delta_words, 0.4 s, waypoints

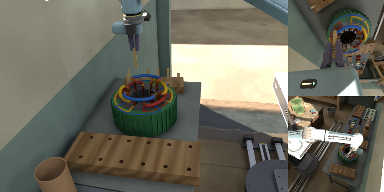R -54 314 812, -1 100 0, 96 1 -29, 10. Base. Camera 561, -4 55 84, 100 8 0

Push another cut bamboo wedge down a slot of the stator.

R down 9 near 128 cw 11 close 10 B500500500
